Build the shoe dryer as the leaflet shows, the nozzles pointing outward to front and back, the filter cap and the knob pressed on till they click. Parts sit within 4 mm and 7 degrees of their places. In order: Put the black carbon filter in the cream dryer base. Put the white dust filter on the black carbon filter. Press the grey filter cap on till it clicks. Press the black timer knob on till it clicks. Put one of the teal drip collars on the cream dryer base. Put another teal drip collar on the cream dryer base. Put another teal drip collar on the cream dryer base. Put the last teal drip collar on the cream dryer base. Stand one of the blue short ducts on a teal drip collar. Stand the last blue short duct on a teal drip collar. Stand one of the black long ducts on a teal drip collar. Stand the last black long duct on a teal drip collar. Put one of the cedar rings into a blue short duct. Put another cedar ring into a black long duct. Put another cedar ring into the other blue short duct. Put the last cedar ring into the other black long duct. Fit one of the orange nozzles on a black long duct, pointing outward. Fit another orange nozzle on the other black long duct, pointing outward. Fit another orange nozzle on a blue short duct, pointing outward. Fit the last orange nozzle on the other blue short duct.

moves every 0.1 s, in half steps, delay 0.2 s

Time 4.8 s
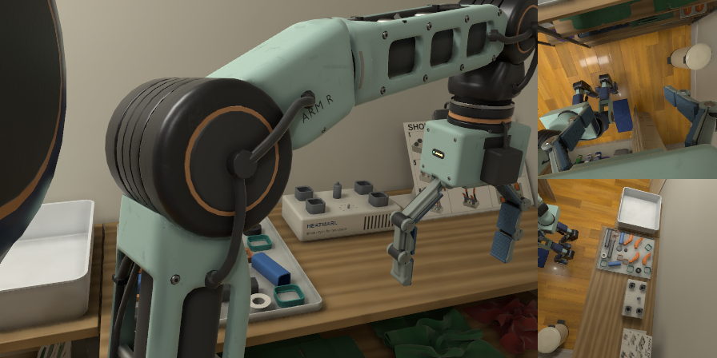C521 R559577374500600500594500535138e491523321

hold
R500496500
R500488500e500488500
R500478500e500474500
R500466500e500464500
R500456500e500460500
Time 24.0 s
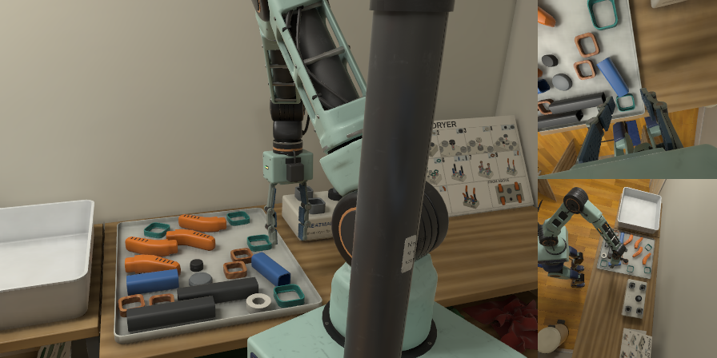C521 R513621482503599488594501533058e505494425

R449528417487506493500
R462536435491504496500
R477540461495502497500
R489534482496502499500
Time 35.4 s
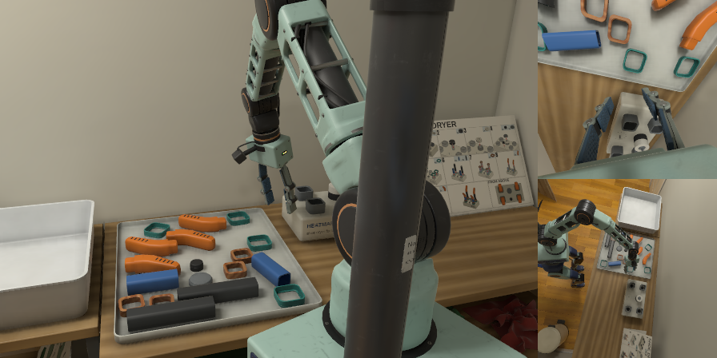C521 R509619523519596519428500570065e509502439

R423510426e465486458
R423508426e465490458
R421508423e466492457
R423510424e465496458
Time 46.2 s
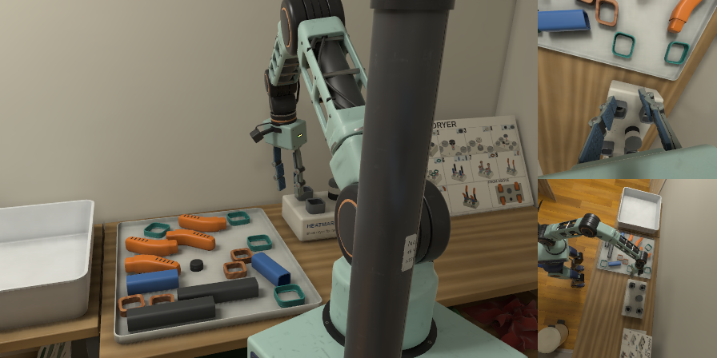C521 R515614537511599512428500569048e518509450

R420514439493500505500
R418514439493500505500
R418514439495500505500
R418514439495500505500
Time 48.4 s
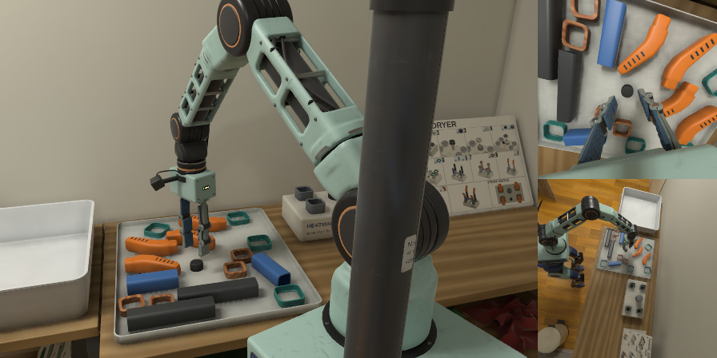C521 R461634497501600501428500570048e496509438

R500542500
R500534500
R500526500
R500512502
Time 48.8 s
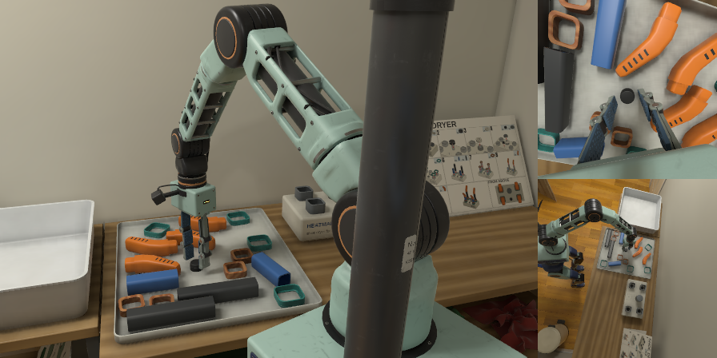C521 R461644496501600500428501570048e494514441

hold
hold
R500500498500500500460
R500500498500500500460
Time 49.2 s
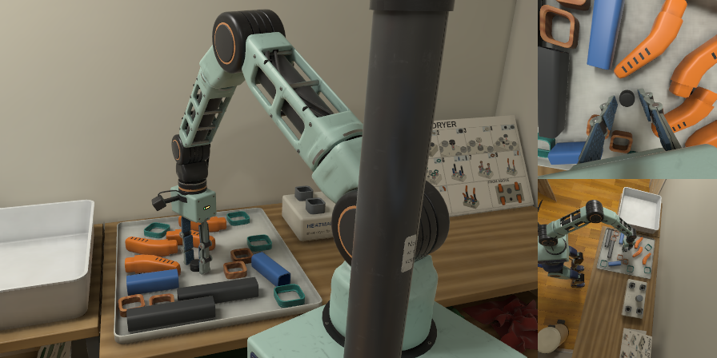C521 R461646497501600500428500570048e493516442

R500500500500498500460
R500500500500498500461
hold
R500500500
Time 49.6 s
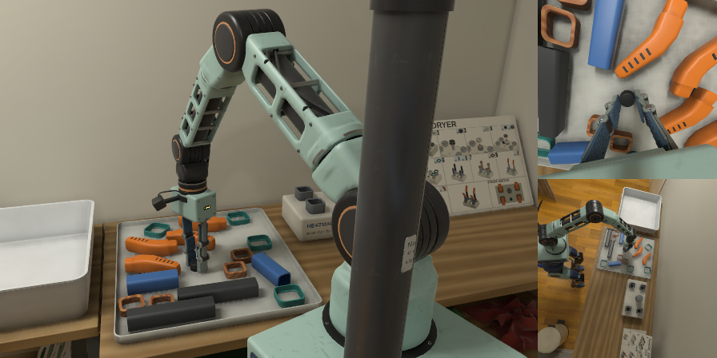C521 R461646496501600500428500569031e493515442

hold
hold
R502478500
R505454503e507474483
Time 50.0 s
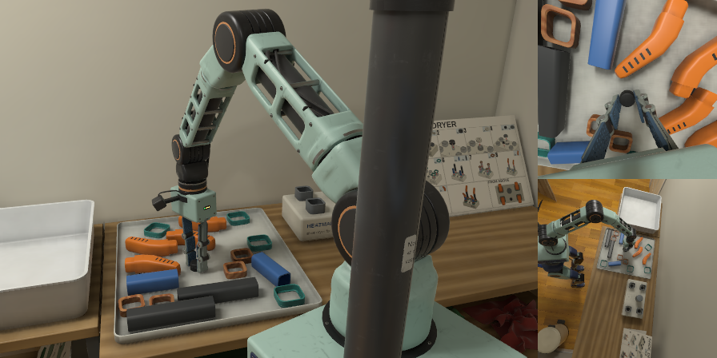C521 R461646496501600500428500569030e494515442

R522436513
R542432523
R565438533
R578452540
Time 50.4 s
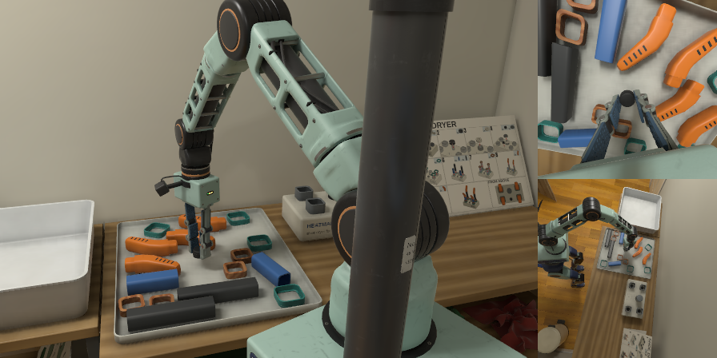C521 R464636498501600501428500569030e496510439

R585464545
R588474548500502500500
R590480548
R592484549
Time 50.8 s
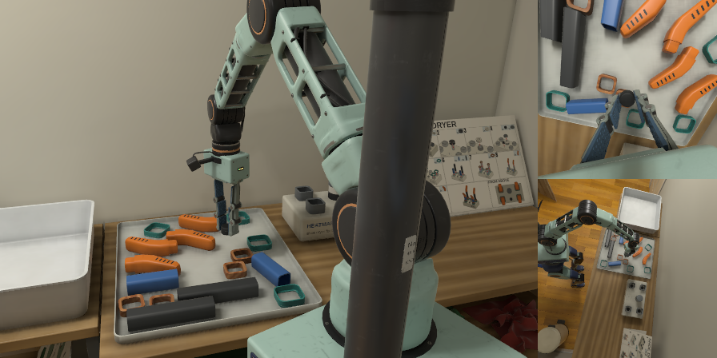C521 R481626507500600500428500569030e507504440

R592486549e537504520
R592486549e535506519
R590486549
R592486549
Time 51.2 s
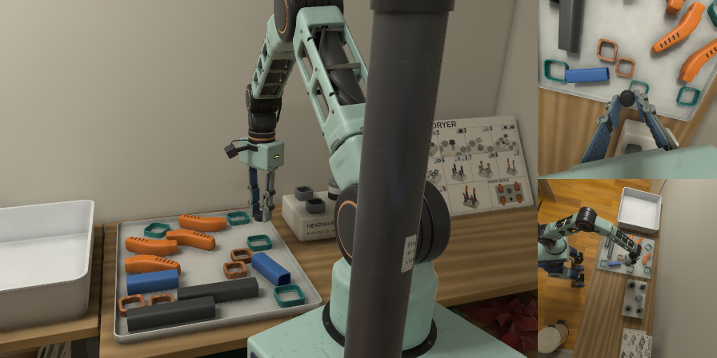C521 R501622517500600500428500570030e516504444

R592486549
R593486547
R593484547
R592486549
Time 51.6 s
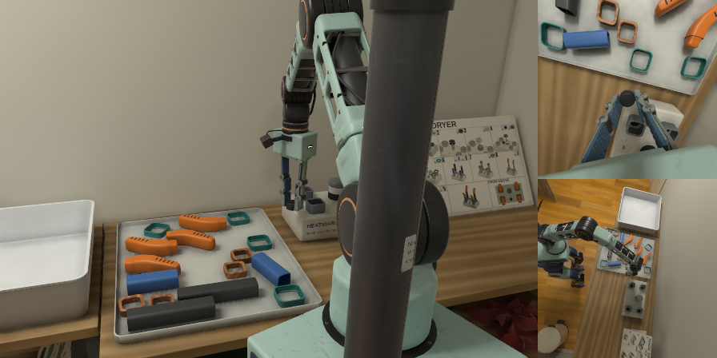C521 R522619528500600500428500570030e526507450

R592488549
R592492549
R590498549
R585506545
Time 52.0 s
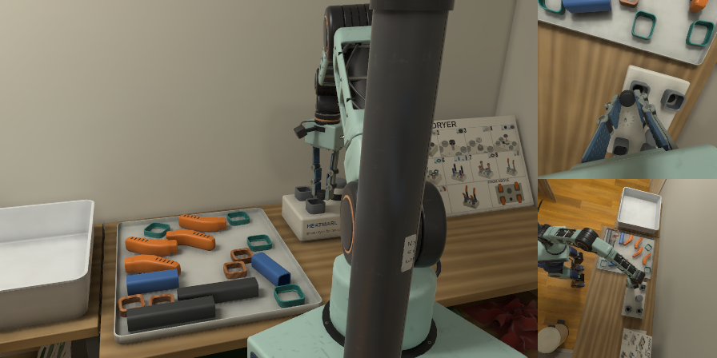C521 R542616538500600500428500570030e536513455

R563520533
R537530520
R516532509
R504524503
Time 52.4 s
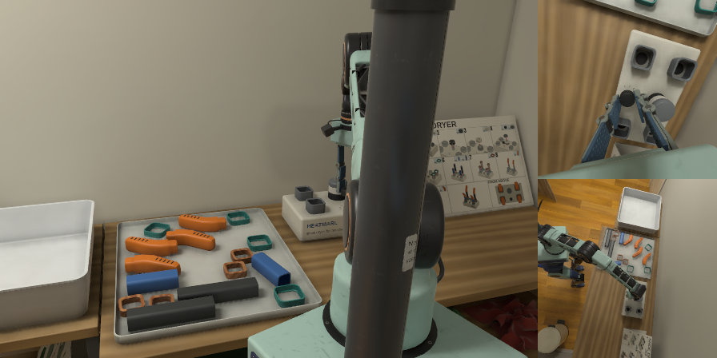C521 R558619546500600500428500570030e545524462

R500512500
hold
R500502500
hold
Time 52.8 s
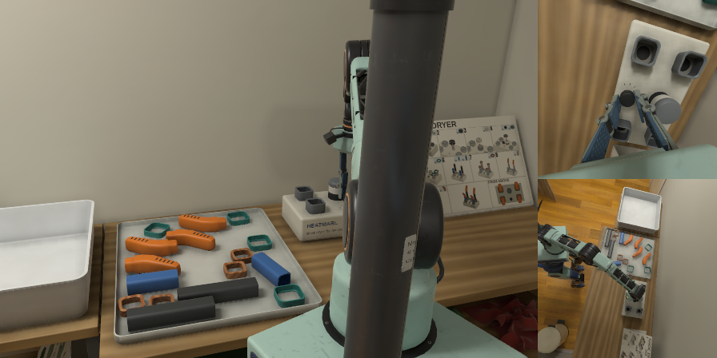C521 R559623547501600500428500570030e546527463

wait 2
R500506500
R500510500502500500500
R500514500
R500512500
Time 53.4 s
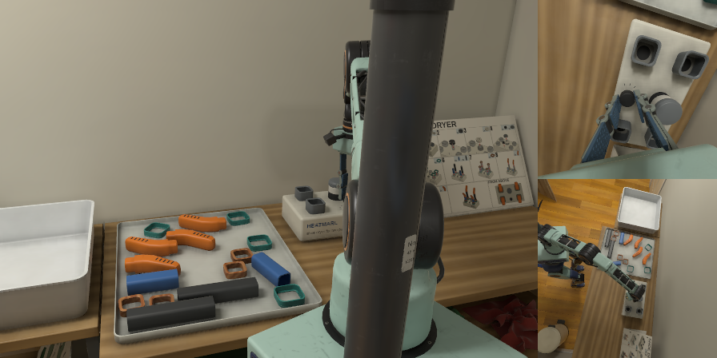C521 R559624547501600500428500570030e546528464

R500512500e491506504
R500514500e491506504
R500518502e497508504
R500518500e500508502
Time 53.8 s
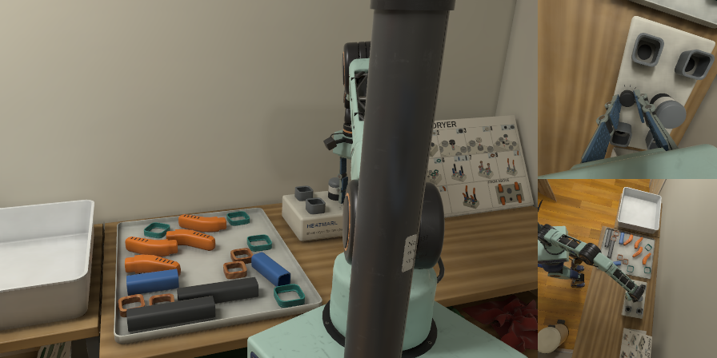C521 R559626547500600501428500570030e546528464

R500520500e500508502
R500528500e501510504
hold
hold
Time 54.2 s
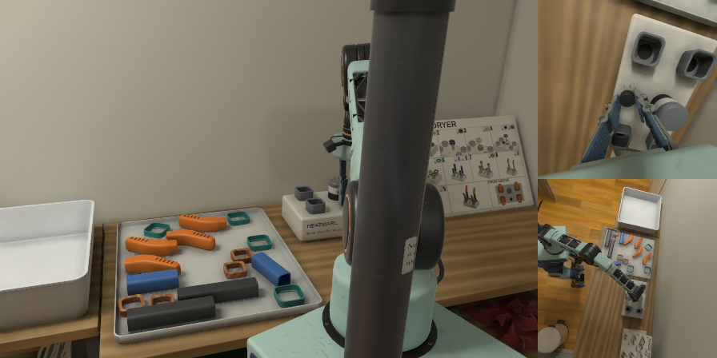C521 R559628547500600502428499570030e545529464

hold
R500518500
R500510500
R500502500
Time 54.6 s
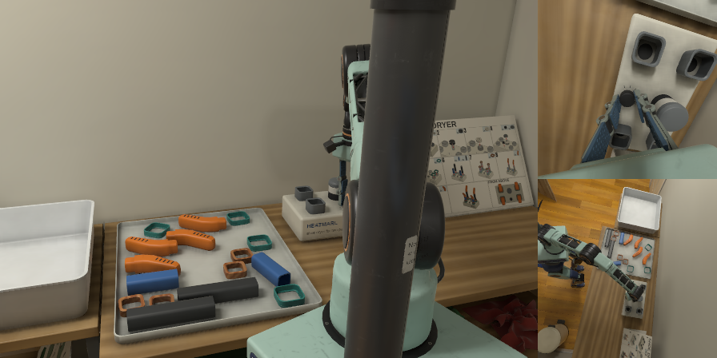C521 R559628547501600501428499570030e545529464

R500496500
R500494500
hold
hold
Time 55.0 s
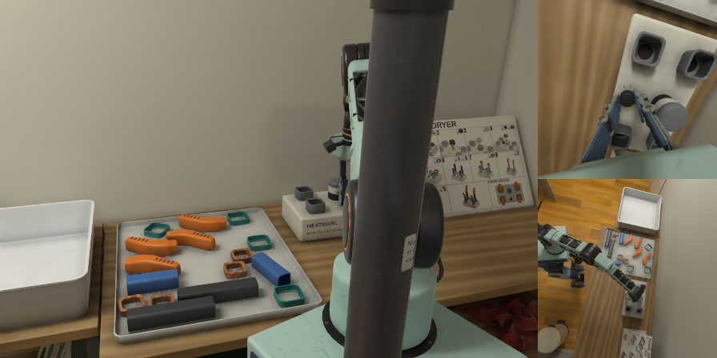C521 R559628547501600501428500570030e545529464

R500494500500500500519
hold
hold
hold
hold
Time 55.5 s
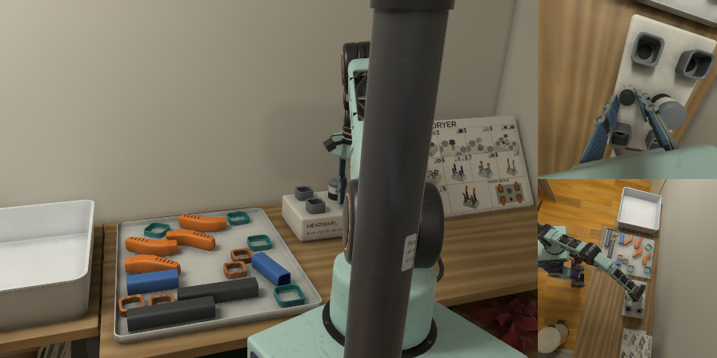C521 R559627547501600502428499570044e545528464

hold
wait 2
R491482492
R478462486500502500500
R453448478502508502500
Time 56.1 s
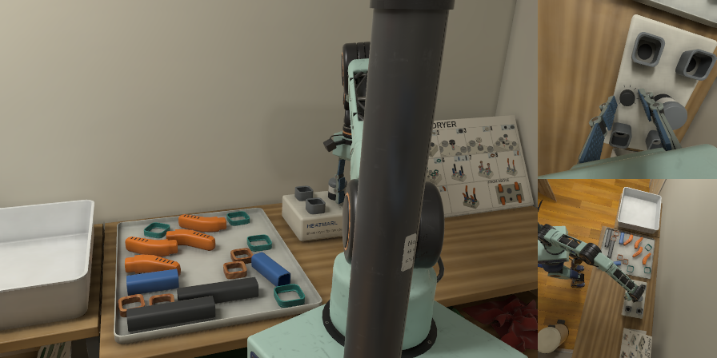C521 R559627547501600501428500570049e545528464

R429450478501514506500
R408460482500518508500
R398476488500522510500
R393490493500524512500
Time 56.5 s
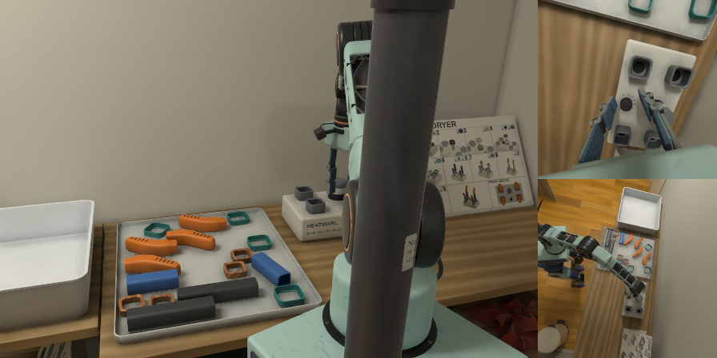C521 R550617543498600502432497574049e541518459

R393500497499526514500
R393506497499526514500
R392510499501526515523
R392510501501526515500
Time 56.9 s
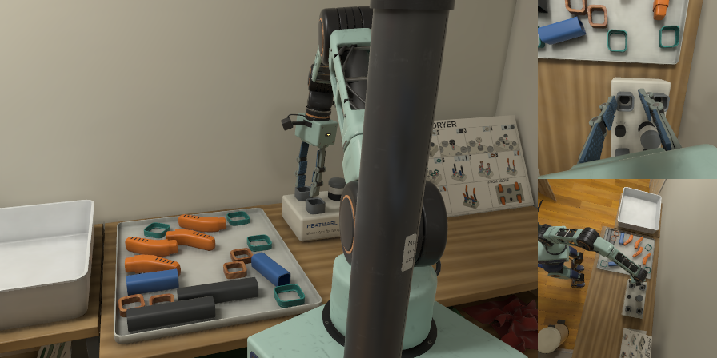C521 R527614541491599504447492584049e533514456

R392510501499528516500
R392510501497528516500e459514500
R394510501497526516500
R392510499497524516500
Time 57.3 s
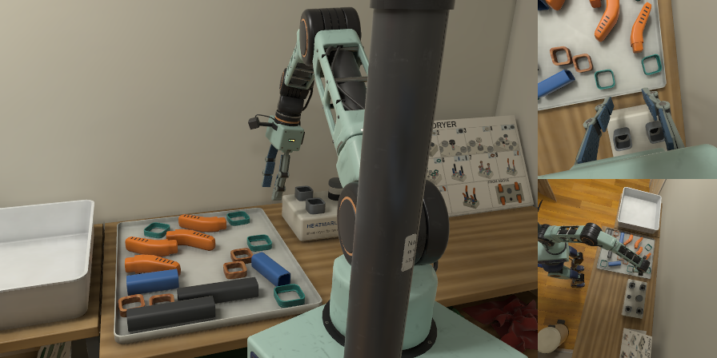C521 R506616541482598507464487592064e525515456

R392510499497526516500
R392510499497526516500
R394510501497526516500
R394510501495526517500
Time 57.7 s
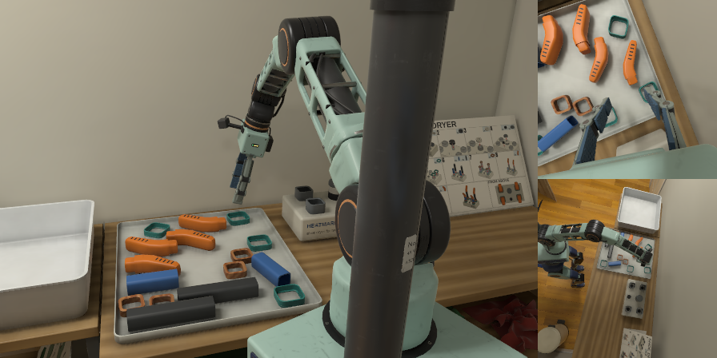C521 R480619542472596509488487598072e517519456

R394510501495524517500
R394512499495524517500
R394516499493524517500
R396522500493524515500
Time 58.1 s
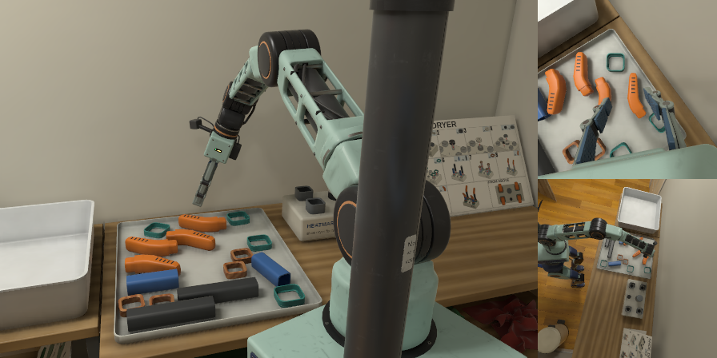C521 R456621542463592512508490599072e509524456

R406528502493522515500
R431534500496516511500
R459540502498508508500
R481536502499504504500
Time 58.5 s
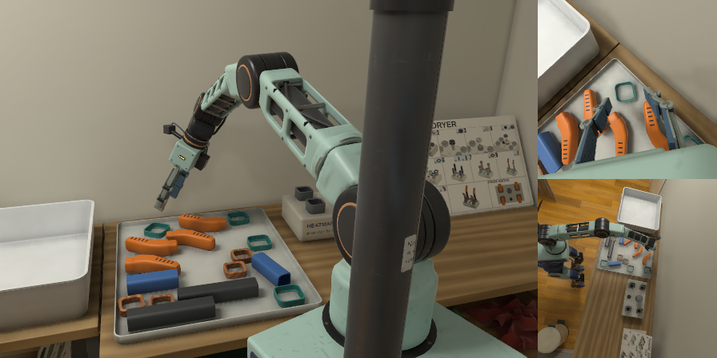C521 R434626542455588514526498596072e500535457

R496526501
R500512500502500502500
R502504500
hold
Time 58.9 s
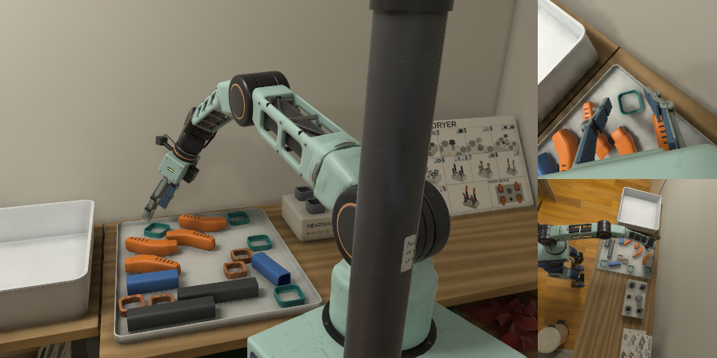C521 R428633542453587515531500595072e497541458

hold
hold
R500518498500500498500
R498536498500502498500
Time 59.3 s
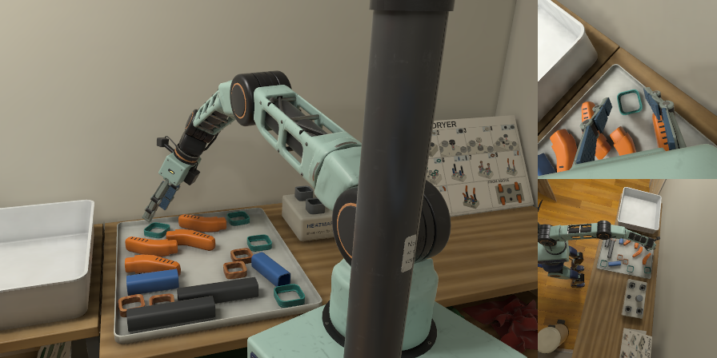C521 R428634542452586515531500595072e498541458

R498546498500502498500
R500544500
R500536500
R500524502
